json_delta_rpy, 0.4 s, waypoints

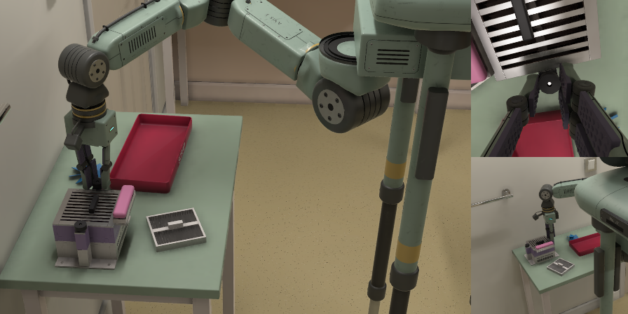R 713 71 836, 0 0 -100, 97 -22 0, 21. Base. Camera 328 1284 1690, 8 -84 -54, -100 -9 0

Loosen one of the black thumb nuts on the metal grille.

{"arm": {"position": {"x": 0.8, "y": -0.1, "z": 0.0}, "rotation": {"roll": 0.0, "pitch": 0.0, "yaw": 53.2}, "grip": 0.00}}
